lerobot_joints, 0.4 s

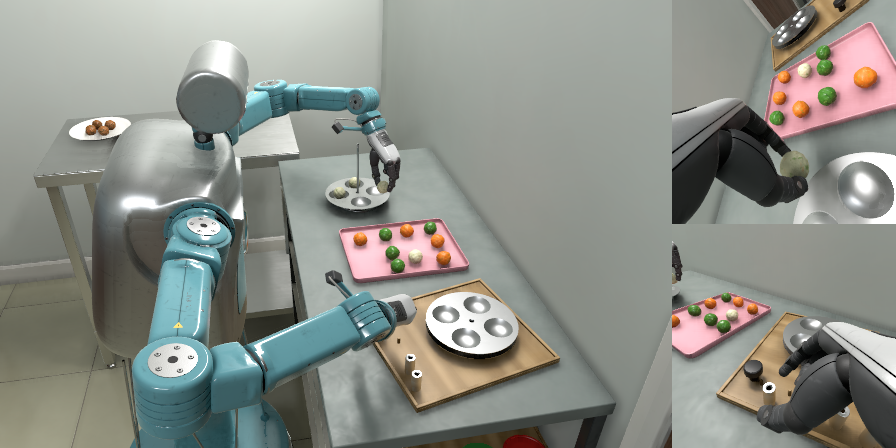R joints 86 99 -80 128 118 -39 12, 408 -277 81, -16 59 -79, 97 25 0, 26, tips 15 18 124, 15 76 126, 6 43 75. L joints 98 60 -78 104 101 -62 -19, 537 222 83, 0 -1 -100, -50 87 0, 16, tips 15 -24 124, 15 -66 126, 7 -45 65. Torso joints 194. Base. Camera 211 -1045 793, 13 83 -54, 99 -16 -2
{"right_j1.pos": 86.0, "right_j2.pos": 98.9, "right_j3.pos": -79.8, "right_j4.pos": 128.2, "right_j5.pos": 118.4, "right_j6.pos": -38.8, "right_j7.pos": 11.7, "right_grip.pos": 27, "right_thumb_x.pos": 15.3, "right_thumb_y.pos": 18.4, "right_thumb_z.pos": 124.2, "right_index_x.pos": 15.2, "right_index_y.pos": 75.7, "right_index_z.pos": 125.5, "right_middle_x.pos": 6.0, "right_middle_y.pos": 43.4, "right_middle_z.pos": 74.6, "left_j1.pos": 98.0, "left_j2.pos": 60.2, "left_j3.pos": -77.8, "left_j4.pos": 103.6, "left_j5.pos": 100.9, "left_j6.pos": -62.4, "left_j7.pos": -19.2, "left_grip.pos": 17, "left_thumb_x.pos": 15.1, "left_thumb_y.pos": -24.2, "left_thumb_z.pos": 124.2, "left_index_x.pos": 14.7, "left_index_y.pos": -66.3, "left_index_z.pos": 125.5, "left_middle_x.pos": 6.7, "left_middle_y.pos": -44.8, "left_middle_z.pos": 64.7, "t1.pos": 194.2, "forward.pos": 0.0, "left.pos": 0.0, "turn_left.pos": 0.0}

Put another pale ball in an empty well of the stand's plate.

{"right_j1.pos": 85.9, "right_j2.pos": 98.8, "right_j3.pos": -79.9, "right_j4.pos": 128.1, "right_j5.pos": 118.4, "right_j6.pos": -38.7, "right_j7.pos": 11.7, "right_grip.pos": 27, "right_thumb_x.pos": 15.8, "right_thumb_y.pos": 18.4, "right_thumb_z.pos": 124.2, "right_index_x.pos": 15.1, "right_index_y.pos": 75.3, "right_index_z.pos": 125.5, "right_middle_x.pos": 6.0, "right_middle_y.pos": 43.4, "right_middle_z.pos": 74.7, "left_j1.pos": 94.0, "left_j2.pos": 67.4, "left_j3.pos": -78.5, "left_j4.pos": 100.3, "left_j5.pos": 105.8, "left_j6.pos": -61.1, "left_j7.pos": -32.1, "left_grip.pos": 1, "left_thumb_x.pos": 15.5, "left_thumb_y.pos": -32.5, "left_thumb_z.pos": 122.6, "left_index_x.pos": 15.7, "left_index_y.pos": -58.6, "left_index_z.pos": 123.8, "left_middle_x.pos": 6.7, "left_middle_y.pos": -44.9, "left_middle_z.pos": 64.6, "t1.pos": 194.9, "forward.pos": 0.0, "left.pos": 0.0, "turn_left.pos": 0.0}
